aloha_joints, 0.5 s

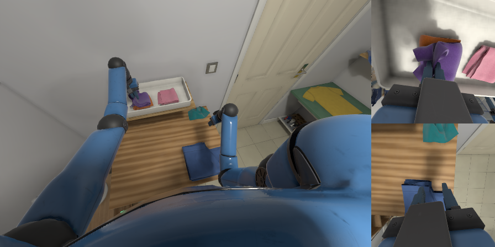R joints 18 4 117 10 -103 -25, 491 -313 1063, 34 6 -94, 17 -98 0, 45. L joints -5 59 48 4 -104 7, 734 142 1180, 5 -6 -100, 1 -100 7, 10. Torso joints 836. Base. Camera 98 -19 1749, 53 -14 -84, -26 -97 0
[-0.091, 1.033, 0.832, 0.062, -1.807, 0.115, 0.10, 0.319, 0.071, 2.043, 0.170, -1.801, -0.429, 0.47, 0.836, 0.000, 0.000, 0.000]

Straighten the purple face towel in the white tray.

[0.016, 1.025, 0.854, 0.370, -1.813, 0.101, 0.07, 0.320, 0.071, 2.042, 0.170, -1.800, -0.430, 0.47, 0.836, 0.000, 0.000, 0.000]
